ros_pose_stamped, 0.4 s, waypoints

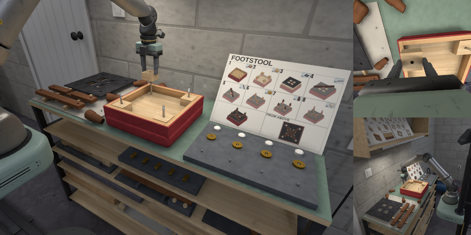R 627 -77 179, 0 0 -100, -1 -100 0, 55. Base. Camera -92 -617 457, 76 42 -51, 49 -87 2
pose: {position: {x: 0.6274, y: -0.0774, z: 0.1786}, orientation: {x: 1.000, y: -0.003, z: -0.002, w: 0.001}}
gripper: {position: 0.0550}
base: {forward: 0.0000, left: 0.0000, turn_left: 0.000}

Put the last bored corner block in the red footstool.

pose: {position: {x: 0.6273, y: -0.0776, z: 0.1318}, orientation: {x: 1.000, y: -0.003, z: -0.001, w: 0.001}}
gripper: {position: 0.0451}
